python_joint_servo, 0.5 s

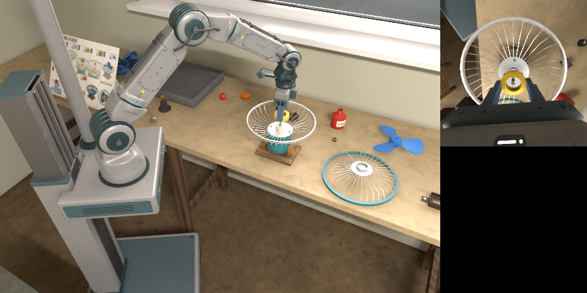R joints -26 42 -9 83 8 57 -142, 612 200 958, -1 0 -100, 40 92 0, 53. Torso joints 536. Base. Camera 369 -856 1753, 1 75 -66, 100 -5 -5
arm.servo_j([-0.448, 0.725, -0.160, 1.449, 0.133, 0.989, -2.480])
arm.gripper.move(0.053)
torso.move(0.536)
base.move(0.000, 0.000, 0.000)

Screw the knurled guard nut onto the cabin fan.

arm.servo_j([-0.454, 0.775, -0.171, 1.475, 0.158, 0.915, -2.499])
arm.gripper.move(0.043)
